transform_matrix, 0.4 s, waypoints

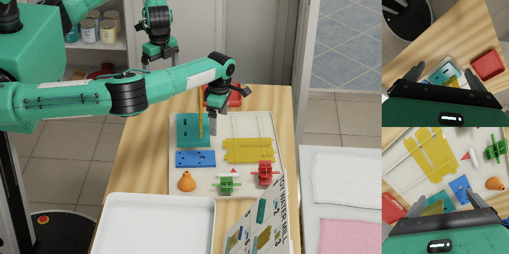R 660 95 976, 0 0 -100, -14 -99 0, 104. L 438 250 1034, 0 0 -100, 64 77 0, 104. Base. Camera 902 -1495 2187, -16 78 -61, 98 20 -1
right matrix: 0.990 -0.140 0.003 0.660 -0.140 -0.990 0.004 0.095 0.002 -0.005 -1.000 0.976; gripper: 0.104
left matrix: -0.767 0.642 0.001 0.438 0.642 0.767 0.005 0.250 0.002 0.005 -1.000 1.034; gripper: 0.104
base: 0.000 0.000 0.000

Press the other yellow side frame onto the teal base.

right matrix: 0.980 0.200 0.007 0.673 0.200 -0.980 0.000 0.080 0.007 0.002 -1.000 0.928
